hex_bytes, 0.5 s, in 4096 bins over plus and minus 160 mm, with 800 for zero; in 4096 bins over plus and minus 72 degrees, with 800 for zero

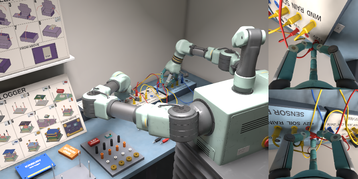R 183 828 1545, -34 94 1, -89 -32 -31, 22, tips 0 -19 146, 17 10 147, -16 9 147. L -51 837 1413, 5 75 66, -9 66 -74, 5, tips 0 8 144, 11 -4 145, -11 -4 145. Base. Camera 910, 0 49 87, 100 0 0

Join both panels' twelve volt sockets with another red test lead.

8077FF8118A778F765D2E8008008008008008007F1804801800800800800800800FFF800800800800800800800800800800800800
